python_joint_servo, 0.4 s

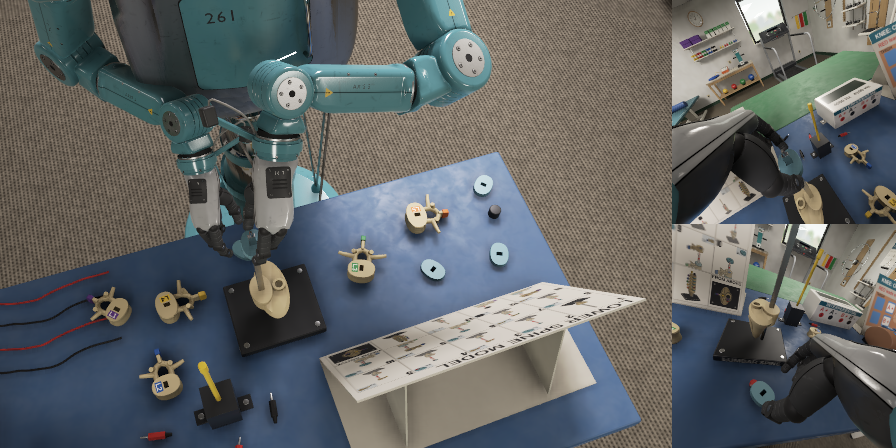R joints -18 13 -33 126 -29 -70 73, 317 -111 57, 17 30 -94, 87 -49 0, 33, tips 15 14 124, 15 80 125, 6 44 74. L joints 66 7 -70 105 29 -90 87, 454 -93 271, 1 -33 -94, -100 2 -1, 27, tips 13 -18 124, 15 -74 125, 6 -46 62. Torso joints 392. Base. Camera 921 -142 1151, -45 17 -87, 32 95 1
right.servo_j([-0.307, 0.218, -0.580, 2.207, -0.500, -1.217, 1.271])
right.gripper.move(0.033)
right.move_thumb(0.015, 0.014, 0.124)
right.move_index(0.015, 0.080, 0.125)
right.move_middle(0.006, 0.044, 0.074)
left.servo_j([1.147, 0.125, -1.220, 1.841, 0.502, -1.569, 1.514])
left.gripper.move(0.027)
left.move_thumb(0.013, -0.018, 0.124)
left.move_index(0.015, -0.074, 0.125)
left.move_middle(0.006, -0.046, 0.062)
torso.move(0.392)
base.move(0.000, 0.000, 0.000)

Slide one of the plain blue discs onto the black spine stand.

right.move_thumb(0.015, 0.013, 0.124)
right.move_middle(0.007, 0.044, 0.075)
left.servo_j([1.046, 0.154, -1.317, 1.778, 0.388, -1.422, 1.541])
left.gripper.move(0.012)
left.move_thumb(0.015, -0.032, 0.122)
left.move_index(0.016, -0.061, 0.123)
